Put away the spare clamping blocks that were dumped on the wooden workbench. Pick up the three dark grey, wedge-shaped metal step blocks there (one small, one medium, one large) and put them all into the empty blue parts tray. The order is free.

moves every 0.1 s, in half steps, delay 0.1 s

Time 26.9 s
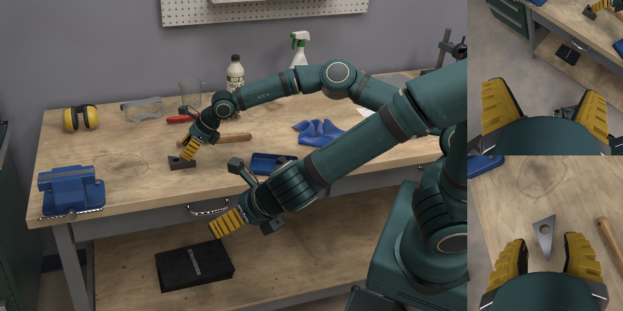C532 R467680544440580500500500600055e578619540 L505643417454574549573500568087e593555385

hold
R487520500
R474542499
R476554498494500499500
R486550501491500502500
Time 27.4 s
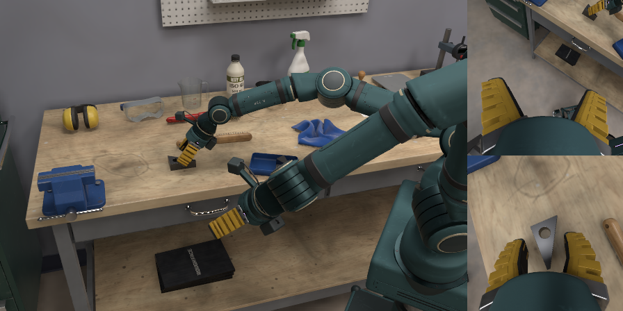C532 R464686544441581499500501600055e575625538 L505643417454574549573500568087e593555385

R497538502
R500526500
R499514498500500500500
hold
R499512498
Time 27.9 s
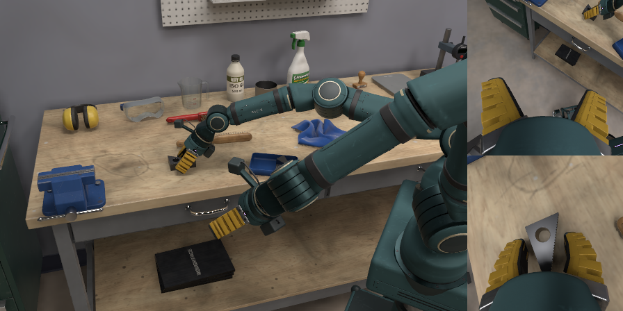C532 R463692544440580497500503600055e573633537 L505643417454574549573500568087e593555385

hold
R499510498499500498485
R499506498502500499500
R499500498504500499460
R500500500503500500460
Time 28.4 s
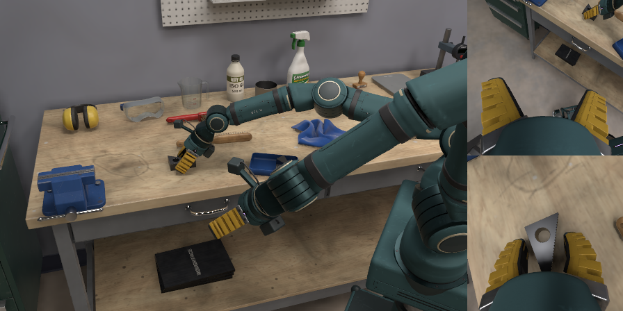C532 R463693544440580499500501600054e573632536 L505643417454574549573500568087e593555385

R500500500501500502490
R500500503500500500460
R500504503502500499490
R498504501502500499490
R500500497500500500460
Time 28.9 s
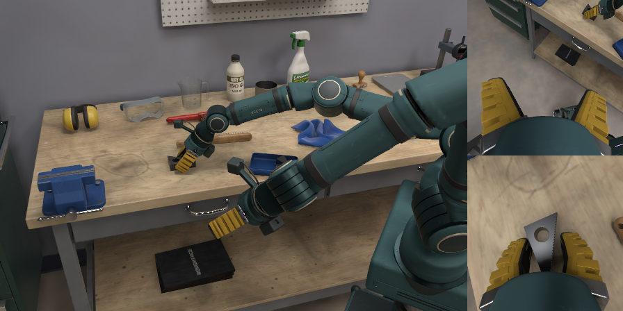C532 R463692544440580500500500600046e573631536 L505643417454574549573500568087e593555385

R498502501500500500463
R498504501
hold
hold
hold
